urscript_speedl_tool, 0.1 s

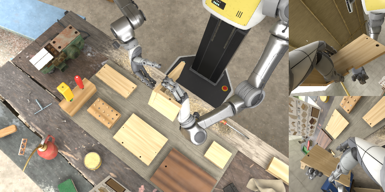R 56 929 493, 79 0 -61, -18 96 -23, 101, tips 9 -9 133, 24 106 137, 6 111 135, -11 111 132. L 96 923 432, -79 0 61, -17 96 -23, 84, tips 11 -2 134, 25 -103 137, 7 -102 135, -11 -102 131. Base. Camera 2055, 2 92 40, 100 -2 0

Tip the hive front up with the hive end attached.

speedl(in_tool([0.003, -0.003, 0.129, 0.00, -0.05, 0.03]), a=5) # right
rq_move(7) # right
set_thumb([0.000, 0.000, 0.000]) # right
set_index([0.000, 0.000, 0.000]) # right
set_middle([0.000, 0.000, 0.000]) # right
set_ring([0.000, 0.000, 0.000]) # right
speedl(in_tool([-0.002, 0.002, -0.004, 0.00, 0.00, 0.00]), a=5) # left
rq_move(86) # left
set_thumb([0.000, 0.000, 0.000]) # left
set_index([0.000, 0.000, 0.000]) # left
set_middle([0.000, 0.000, 0.000]) # left
set_ring([0.000, 0.000, 0.000]) # left
set_base([0.000, 0.000, 0.00])
